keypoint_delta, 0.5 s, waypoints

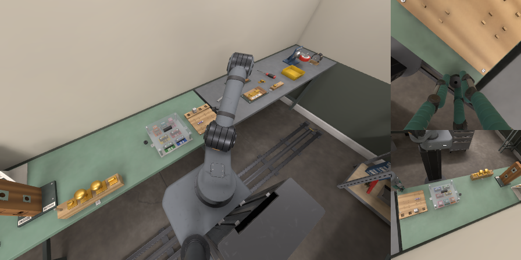R 208 818 597, 1 100 0, -46 0 89, 26. Base. Camera 840, 0 82 57, 100 0 0

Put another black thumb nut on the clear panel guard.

R465464488495500530501500467
